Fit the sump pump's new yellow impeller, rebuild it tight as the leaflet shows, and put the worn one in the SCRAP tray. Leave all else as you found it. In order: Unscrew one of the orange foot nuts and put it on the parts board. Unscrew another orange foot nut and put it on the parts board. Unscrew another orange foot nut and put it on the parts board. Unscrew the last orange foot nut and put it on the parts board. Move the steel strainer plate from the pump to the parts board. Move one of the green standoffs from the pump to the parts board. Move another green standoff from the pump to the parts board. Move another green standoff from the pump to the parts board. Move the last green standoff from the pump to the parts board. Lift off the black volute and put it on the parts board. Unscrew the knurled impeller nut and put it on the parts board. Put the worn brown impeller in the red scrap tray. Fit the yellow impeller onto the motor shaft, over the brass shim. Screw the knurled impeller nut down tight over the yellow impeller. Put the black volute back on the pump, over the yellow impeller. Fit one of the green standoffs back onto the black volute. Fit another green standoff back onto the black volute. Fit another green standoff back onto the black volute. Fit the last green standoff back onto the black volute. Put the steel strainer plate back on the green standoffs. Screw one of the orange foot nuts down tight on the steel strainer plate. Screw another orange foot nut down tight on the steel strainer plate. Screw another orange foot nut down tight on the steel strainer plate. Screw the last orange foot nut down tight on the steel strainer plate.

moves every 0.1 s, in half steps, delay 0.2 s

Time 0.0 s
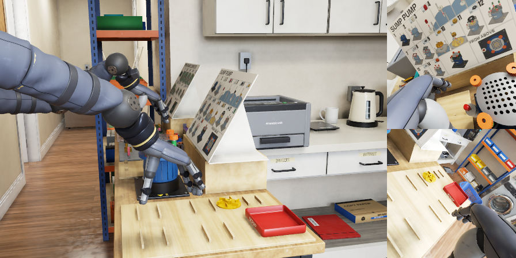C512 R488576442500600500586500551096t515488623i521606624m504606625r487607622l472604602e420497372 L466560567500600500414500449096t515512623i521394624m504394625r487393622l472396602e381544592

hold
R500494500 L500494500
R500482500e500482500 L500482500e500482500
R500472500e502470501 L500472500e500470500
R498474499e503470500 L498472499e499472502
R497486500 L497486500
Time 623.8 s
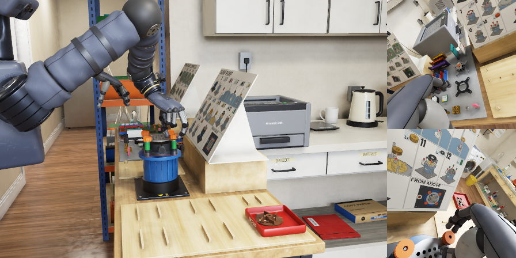C512 R487564538504600498596496473031t515523625i524569625m506570626r490541560l478541555e474481474 L423553627500600500415500448096t515512623i521394624m504394625r487393622l472396602e333538638

R498500499502390501500l501499503
R500500497500396500500r500500502e527560379
R503500497500402500500l500500501
R504500498502412501500l500500501e505544417
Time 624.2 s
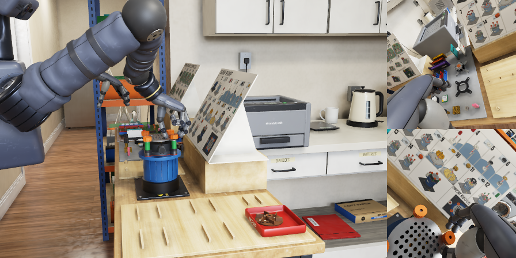C512 R486564538503600501584497553031t515524625i524569625m506570626r490540565l479539559e478488449 L423553627500600500415500448096t515512623i521394624m504394625r487393622l472396602e333538638

R506500500502426501500
R504500501502436501500
R503500500502438501500e509544471
R503500500502436501500e519572477
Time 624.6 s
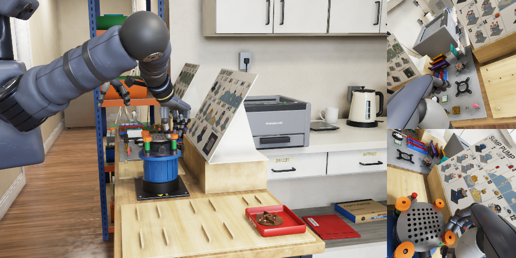C512 R486564537502600503540497592031t515524625i524569625m506570626r490540566l479539560e479496436 L423553627500600500415500448096t515512623i521394624m504394625r487393622l472396602e333538638

R503500500502434501500e523582488
R503502500500432500500e524586502
R503500500500424500500e526588522
R501502498500414500500e525576542
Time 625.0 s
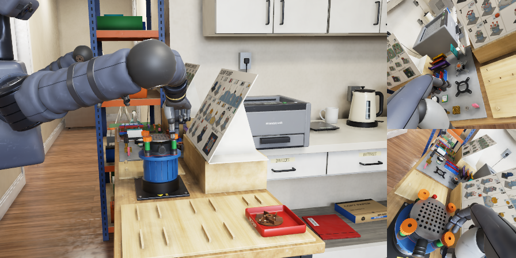C512 R487564538500600504491496600031t515524625i524569625m506570626r490540566l479539560e484512433 L423553627500600500415500448096t515512623i521394624m504394625r487393622l472396602e333538638

R500502500500404500500
R502500501500394500500
R500498503500388500500
R500500503498386499500e510498616
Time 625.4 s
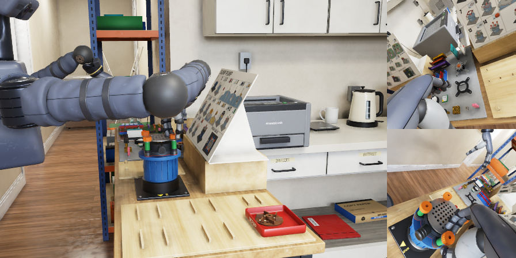C512 R487564537497600503428496569031t515524625i524569625m506570626r490540566l479539560e489525446 L423553627500600500415500448096t515512623i521394624m504394625r487393622l472396602e333538638

R500500503498386499500e500482615
R499498502498386499500
R499500502497390497500e485466605
R499500502498396496500e476428584
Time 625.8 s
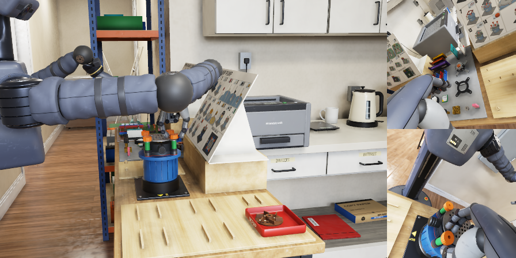C512 R487564537495600501401495490031t515524625i524569625m506570626r490540566l479539560e490524470 L423553627500600500415500448096t515512623i521394624m504394625r487393622l472396602e333538638

R500498500498398496500e464400574
R500498500498394496500e456402567
R503496500500402497500e461426549
R501498498498440499500
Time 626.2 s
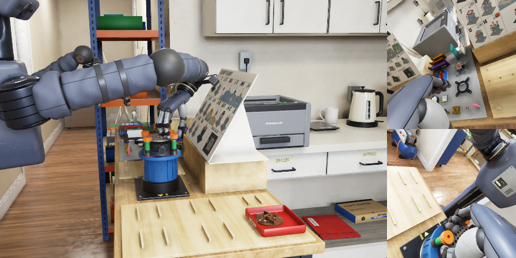C512 R486564538497600497438496422031t515524625i524569625m506570626r490540566l479539560e483506487 L423553627500600500415500448096t515512623i521394624m504394625r487393622l472396602e333538638

R503498497
R504500498
hold
Rt500506500i500495500m500494500
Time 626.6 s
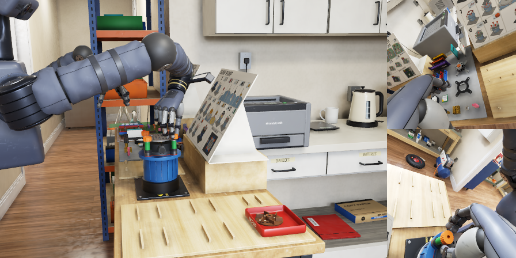C512 R487564537498600496460496408031t515524625i524569625m506570626r490540566l479539560e480502490 L423553627500600500415500448096t515512623i521394624m504394625r487393622l472396602e333538638

hold
R500500500500502500500t500506500i500495500m500494499
R501500498500504500500t500505500i500495500m500494499
R501500498500510500500t500500499i499500500m500497500
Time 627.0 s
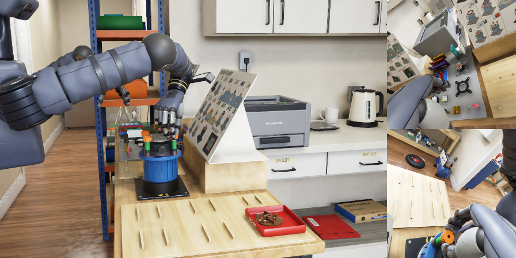C512 R487564538498600496459496409021t515528625i524565625m506564626r490540566l479539560e480502490 L423553627500600500415500448096t515512623i521394624m504394625r487393622l472396602e333538638

R500500500500528500500t501505498i499498499m500498499e502500494
R500500500500550500500t501510497i499497499m500496498r500500498l500500498
R501500498501578498500t502514496i499494498m500495497r500500497l501500497e513506469
R501500498503602500500r500500497
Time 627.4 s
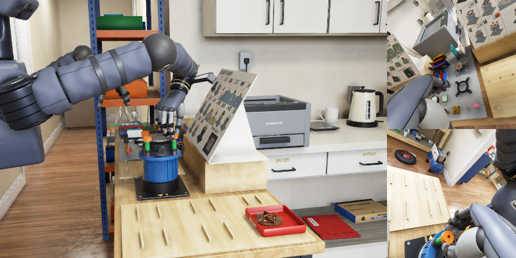C512 R487564538498600496441496419020t515529624i524564625m506563625r490540565l478539559e481503488 L423553627500600500415500448096t515512623i521394624m504394625r487393622l472396602e333538638

R501500498502610501500t502512497m499495498r500500497l501501497
R500500497502612501500r500500497e528522408
R500500497500612500500r500500497l500500498e526534389
R498500499502612501500r500500497l500500498e518538379
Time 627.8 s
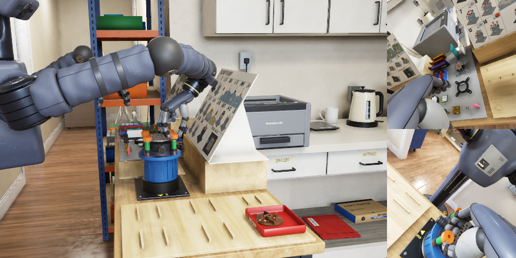C512 R487564538497600499401497487018t515530624i524564625m506563625r490540561l479540555e486506473 L423553627500600500415500448096t515512623i521394624m504394625r487393622l472396602e333538638

R498500499502614501500
R498498499501612498500r500501498l500501498
R498500499501610498500
R497500500503606500500e472464416
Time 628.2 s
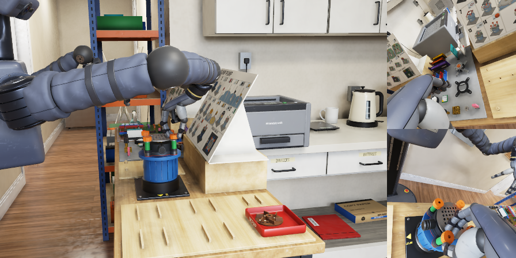C512 R487564537497600501425497566018t515530624i524564625m506563625r490540558l479540553e487510449 L423553627500600500415500448096t515512623i521394624m504394625r487393622l472396602e333538638

R497498500503592500500t501512497r500501499l500501499
R497498500503576500500
R497500500501570498500e467428490
R497500500500564500500t502512497r499501499
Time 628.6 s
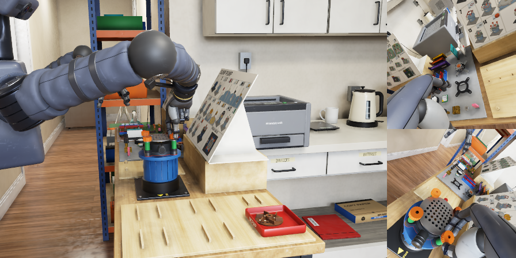C512 R487564537499600504486496599018t514530624i524564625m506562625r490541557l478541552e481501435 L423553627500600500415500448096t515512623i521394624m504394625r487393622l472396602e333538638

R499498502500556500500e466424521
R499500502500552500500e475446523
R497500500498552499500e490476518
R499500502498560499500e508508515
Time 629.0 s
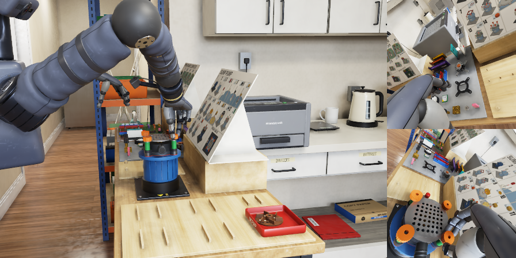C512 R487564537501600504535496594018t513530624i524563625m506563625r490542556l478542551e474486438 L423553627500600500415500448096t515512623i521394624m504394625r487393622l472396602e333538638

R499500502498570499500e524530521
R499500502498578499500e531538537
R500500503498592499500e524514570
R500500503498606499500
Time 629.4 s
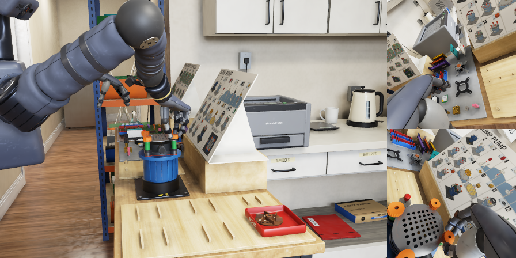C512 R487564537502600503579497562018t513530624i524564625m506563625r490542556l478542551e478490443 L423553627500600500415500448096t515512623i521394624m504394625r487393622l472396602e333538638

R500500503498612499500e493470623
R500500503498614499500t504512497m500494498r500501499
R500500503497614497500e481488618
R502500501496612499500e476494608
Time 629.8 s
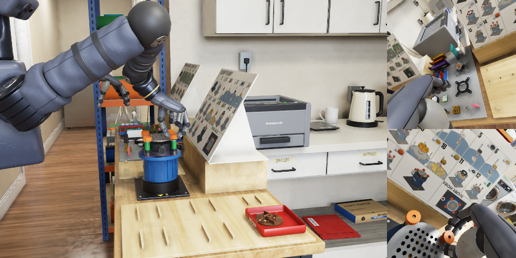C512 R487564537503600501600497493018t514530624i524564625m506563625r490542556l478542551e478486466 L423553627500600500415500448096t515512623i521394624m504394625r487393622l472396602e333538638

R502500501497612500500e478504594
R502500501497614500500
R502500501497602500500
R502500501497584500500
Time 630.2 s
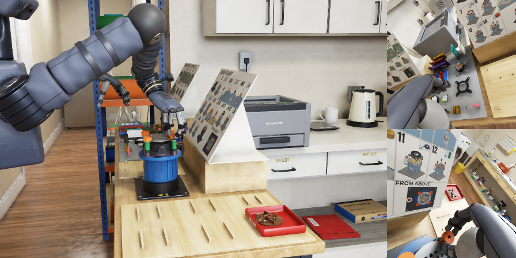C512 R487564537503600498560497420018t515530624i524564625m506563625r490543556l478542551e475487485 L423553627500600500415500448096t515512623i521394624m504394625r487393622l472396602e333538638

R500500500499572502500e493510530
R500500500499554502500e481490526
R500500500500526500500
hold
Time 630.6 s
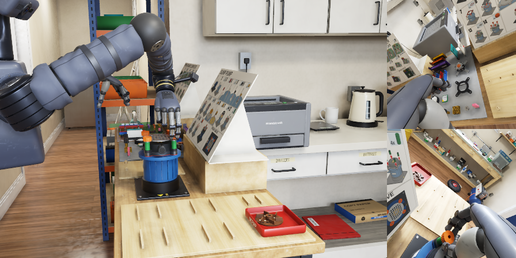C512 R487564538501600496508496400018t515530624i524564625m506563625r490543556l478542551e473489493 L423553627500600500415500448096t515512623i521394624m504394625r487393622l472396602e333538638

hold
R503500500499498502500t501509498i499496499m500496499
R500500500499492502500t500503500i500499500m500499500
R500500500500476500500t500499500i500501500m500501500
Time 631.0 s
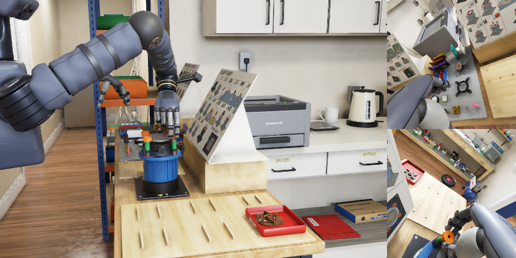C512 R487564538500600496509496400019t515530624i523564625m506563625r490543556l478542551e473489493 L423553627500600500415500448096t515512623i521394624m504394625r487393622l472396602e333538638

R501500498500454500500t500498500i500502500m500502500
R501500498500424500500t500497500i500503500m500503500e492472478
R498500499500398500500t500496500i500504500m500504500
R498498499500388500500i500502500
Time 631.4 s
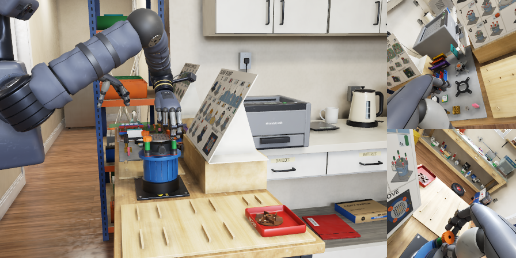C512 R487565537502600497542496409024t515527625i524566625m506565626r490543556l478542551e472486490 L423553627500600500415500448096t515512623i521394624m504394625r487393622l472396602e333538638

R498498499500388500500m500503500r500499502l500499502e508476428
R498500499500390500500r500497503l500500503
R498500499500388500500i500501500r500498506l500499504e516498401
R500500500500388500500m501501500r500499504
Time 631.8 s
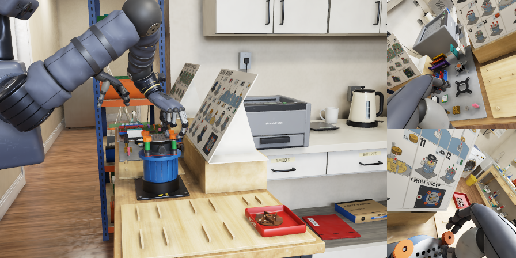C512 R487565538503600499598496483030t515524625i524568625m506569626r490541558l478541554e474481475 L423553627500600500415500448096t515512623i521394624m504394625r487393622l472396602e333538638

R500500497502390501500l501498504e531546371
R501500496502394501500r500500502
R503500497503400500500r500500502l501499503
R503500500503414500500r500500502
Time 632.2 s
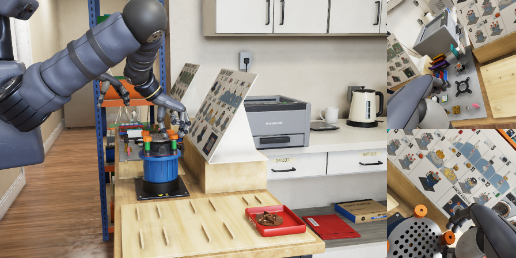C512 R486564537503600501579497561031t515524625i524569625m507570626r490540563l478539558e478488449 L423553627500600500415500448096t515512623i521394624m504394625r487393622l472396602e333538638

R503500500502428501500r500500502
R503500500500434500500r500500502
R504500501500436500500e509540471
R504500501502436501500r500500501e518566479
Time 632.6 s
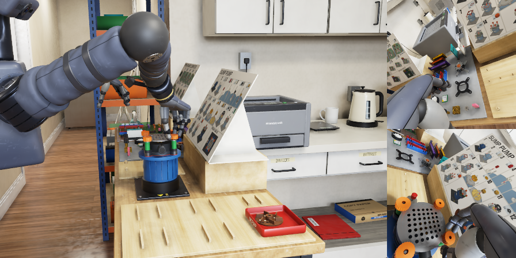C512 R486564537502600503540496592031t515524625i524569625m507570626r490540565l479539559e479496435 L423553627500600500415500448096t515512623i521394624m504394625r487393622l472396602e333538638

R503500500502434501500e523582488
R501502498500434500500e524584502
R501502498500424500500e526588522
R501502498500412500500e527578546
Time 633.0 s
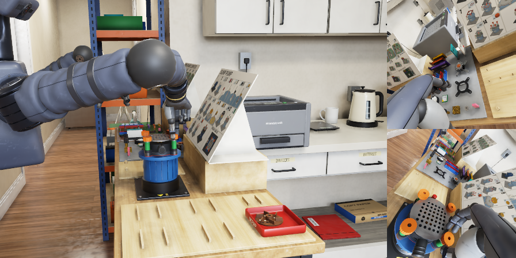C512 R487564538500600504492496600031t515524625i524569625m507570626r490540566l479539559e483512433 L423553627500600500415500448096t515512623i521394624m504394625r487393622l472396602e333538638

R502502501500404500500
R502500501500394500500
R499500502498388499500
R499500502498386499500e509498613
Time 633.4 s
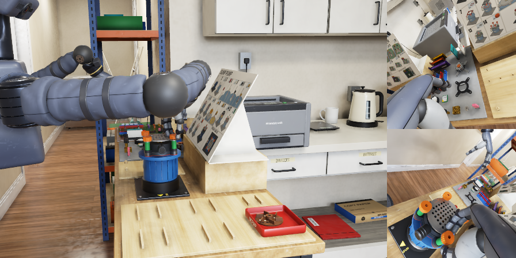C512 R487564537497600503428496569031t515524625i524569625m507570626r490540566l479539559e489525446 L423553627500600500415500448096t515512623i521394624m504394625r487393622l472396602e333538638

R500500503498386499500e501484619
R500498503498386499500
R499500502497388497500e483464601
R499500502498394496500e475424589
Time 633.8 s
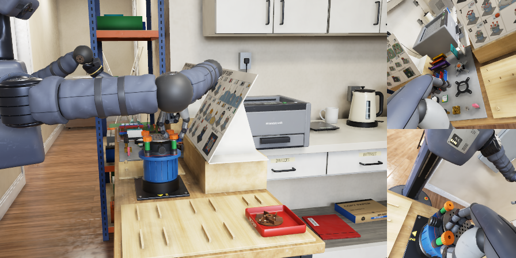C512 R487564537495600501401495490031t515524625i524569625m507570626r490540566l479539559e490524470 L423553627500600500415500448096t515512623i521394624m504394625r487393622l472396602e332538638

R502496501498396496500e462398578
R500496500498392496500e456402567
R501498498498402496500e463430547
R503498497498444499500
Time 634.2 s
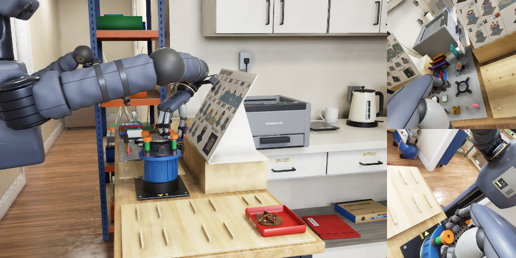C512 R486565538497600498439496421031t515524625i524569625m507570626r490540566l479539559e483506487 L423553627500600500415500448096t515512623i521394624m504394625r487393622l472396602e333538638

R503500497498482499500
hold
hold
R499498502500502500500t500506500i500496500m500494500
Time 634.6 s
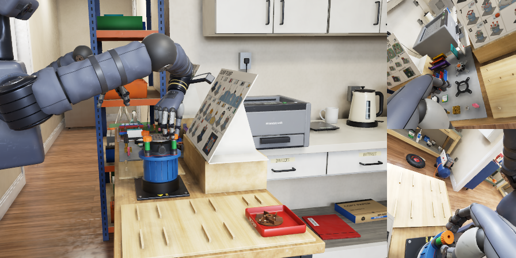C512 R487565537498600496461496408031t515524625i524569625m507570626r490540566l479539559e481502490 L423553627500600500415500448096t515512623i521394624m504394625r487393622l472396602e333538638

R499498502500504500500
R500498500500504500500t500506500i500496500m500494500
R501500498500508500500t500500499i500496500m500494499
R501500498500526500500i500495500m500494499
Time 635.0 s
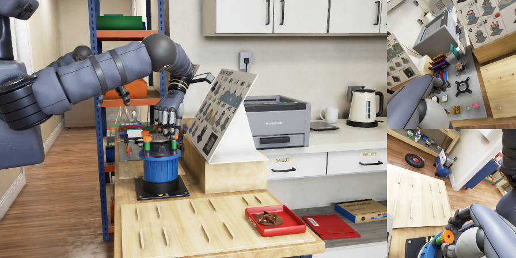C512 R487564538498600496459496409022t515529625i524566625m507564626r490540566l479539559e481503490 L423553627500600500415500448096t515512623i521394624m504394625r487393622l472396602e333538638

R501500498500548500500t500504499i500499500m500498499e505502488
R502500501501576498500t501510498i499499499m499497498r500500499l500500499
R502500501501600498500t502514497i499498499m499495498r500500497l501500497e519506453
R501500498502610501500t502514497i499495498m499493497
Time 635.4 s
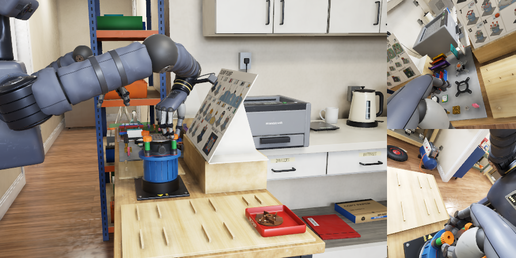C512 R487564538498600497429497430020t514529624i524565625m507563626r490540566l479539559e482504487 L423553627500600500415500448096t515512623i521394624m504394625r487393622l472396602e333538638

R500500497502612501500t501512497i499494498r500500497l501501497e526518407
R498500496502612501500r500500497e529540391
R498500499502612501500l500500498
R498500499500612500500r500500497l500500498
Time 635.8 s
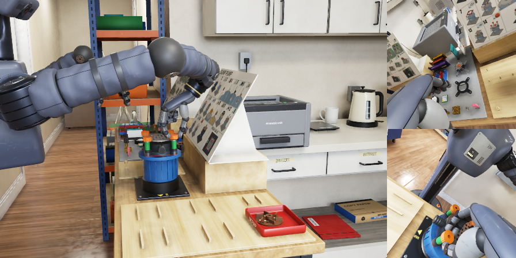C512 R487565538496600500402496517018t515530624i523564625m506563625r490540561l479540555e487508468 L423553627500600500415500448096t515512623i521394624m504394625r487393622l472396602e333538638

R498498499501612498500e488486387
R498500499503610500500r500501497l500501498
R497500500503606500500e470460417
R497500500502594501500
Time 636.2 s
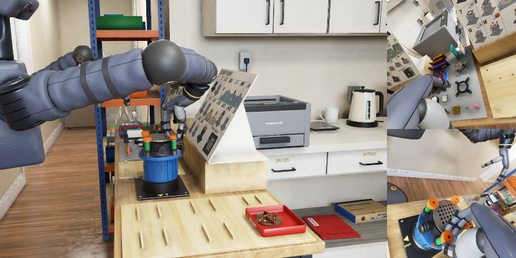C512 R487565537498600502439497579018t515530624i523564625m506562625r490540558l479540553e485506444 L423553627500600500415500448096t515512623i521394624m504394625r487393622l472396602e333538638

R497500500502580501500r500501499l500501499e465432473
R497500503501572498500
R497500503500562497500
R499500502498550499500t502513497r499501499l500501499e455414535
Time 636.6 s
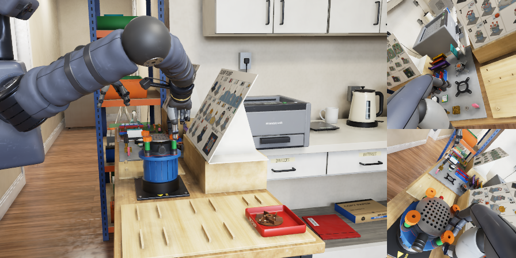C512 R487565537500600504499496600019t514529624i523564625m506562625r490541557l478541552e477491437 L423553627500600500415500448096t515512623i521394624m504394625r487393622l472396602e333538638

R499500502498544499500e468444528
R499500502498542499500e482468519
R499500502500542500500e490480518
R499500502498550499500e505502512
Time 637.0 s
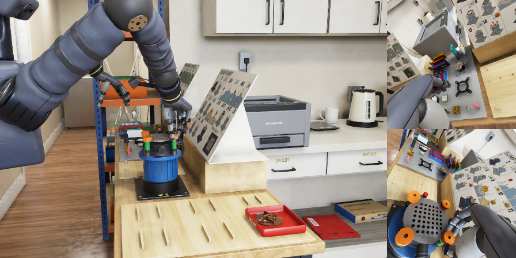C512 R487565537501600504534496594019t513529624i523563625m506562625r490542556l478542551e471479443 L423553627500600500415500448096t515512623i521394624m504394625r487393622l472396602e333538638

R499500502498562499500e522526511 L499500502
R500500503500572497500e533538520
R500500503500584497500t504512497r500501500e530528551
R500500503498600499500e520512585
